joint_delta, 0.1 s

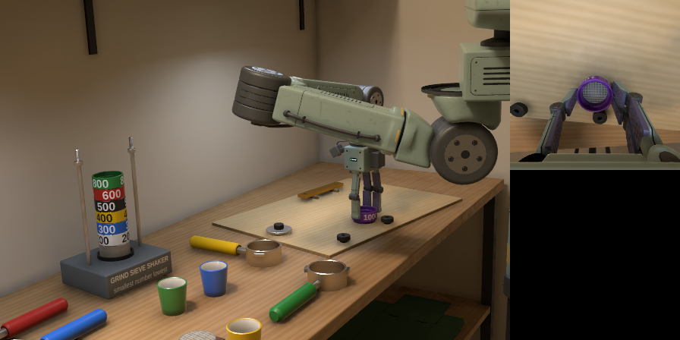R joints -8 106 90 130 78 80 -95, 421 -310 40, 0 1 -100, -44 -90 -1, 57. Torso joints 607. Base. Camera 278 1260 509, 24 -94 -23, -97 -23 -5

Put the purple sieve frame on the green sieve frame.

R500501500500500500495492 B500500500
